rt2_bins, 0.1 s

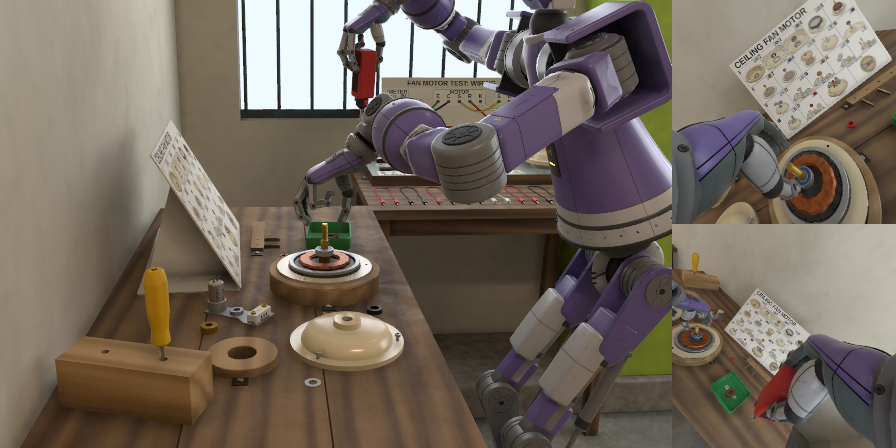R 388 -298 393, 1 0 -100, 97 24 1, 36, tips 16 13 124, 24 63 126, 7 66 124, -10 43 55. L 493 47 137, 4 0 -100, -100 2 -4, 48, tips 15 -15 124, 24 -78 126, 6 -78 125, -10 -40 65. Base. Camera 574 1307 509, -8 -95 -29, -100 8 1

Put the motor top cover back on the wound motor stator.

0 128 128 128 128 128 128 198 128 128 128 128 128 128 128 128 128 128 128 128 128 128 128 128 128 128 127 128 128 128 128 128 128 128 128 128 128 128 128 128 128 128
